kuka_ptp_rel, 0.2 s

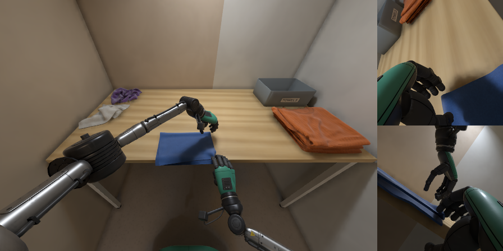R joints 3 42 -53 112 -83 -54 110, 445 -116 -6, 82 7 -57, 57 5 82, 54, tips 15 12 124, 21 82 125, 4 81 126, -13 82 122, -27 84 110. L joints 73 4 -69 54 72 -54 -37, 614 -97 51, 17 5 -98, -26 96 0, 38, tips 15 -20 124, 21 -73 125, 4 -73 125, -13 -74 122, -28 -75 109. Torso joints 247. Base. Head 0 34. Camera 142 0 507, 75 0 -66, 0 -100 0

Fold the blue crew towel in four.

R: PTP_REL {A1 0.04, A2 -0.16, A3 -0.01, A4 0.09, A5 0.11, A6 0.02, A7 -0.30}
R: GRIP(49.9)
R: SET_thumb({thumb_x -0.1, thumb_y 2.3, thumb_z 0.0})
R: SET_index({index_x -0.8, index_y -2.8, index_z -0.1})
R: SET_middle({middle_x -0.4, middle_y -3.3, middle_z 0.4})
R: SET_ring({ring_x 0.0, ring_y -3.2, ring_z 0.0})
R: SET_little({little_x -0.1, little_y -1.0, little_z 0.0})
L: PTP_REL {A1 0.02, A2 0.02, A3 0.05, A4 -0.06, A5 0.06, A6 -0.02, A7 -0.11}
L: GRIP(37.8)
